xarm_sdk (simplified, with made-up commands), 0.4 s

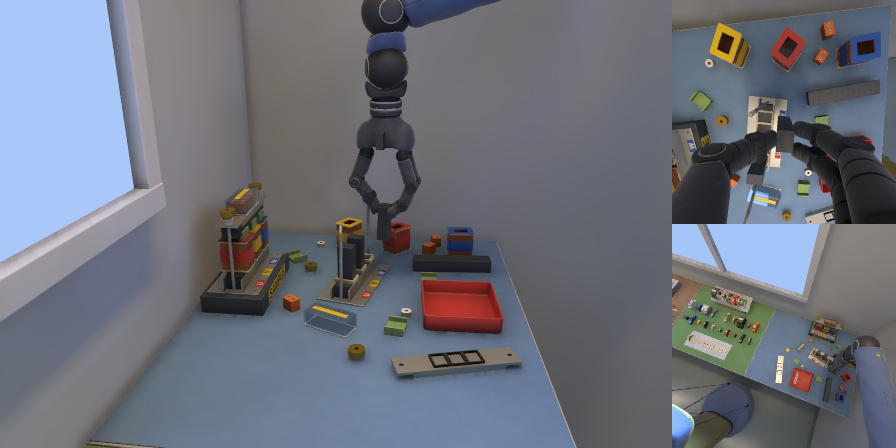R 685 -686 1002, 0 -2 -100, -100 10 0, 15, tips 0 -18 174, 15 20 177, -15 19 176. Base. Camera 562 317 1322, 20 -92 -34, -98 -21 -1
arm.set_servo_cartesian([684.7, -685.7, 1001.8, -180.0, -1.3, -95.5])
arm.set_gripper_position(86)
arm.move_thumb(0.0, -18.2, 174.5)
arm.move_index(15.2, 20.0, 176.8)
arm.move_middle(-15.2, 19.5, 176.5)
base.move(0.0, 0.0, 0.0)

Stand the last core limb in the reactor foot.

arm.set_servo_cartesian([692.8, -685.6, 1010.4, -180.3, -1.6, -78.4])
arm.set_gripper_position(3)
arm.move_thumb(0.0, 8.2, 160.8)
arm.move_index(15.2, -3.0, 167.5)
arm.move_middle(-15.2, -2.6, 167.4)
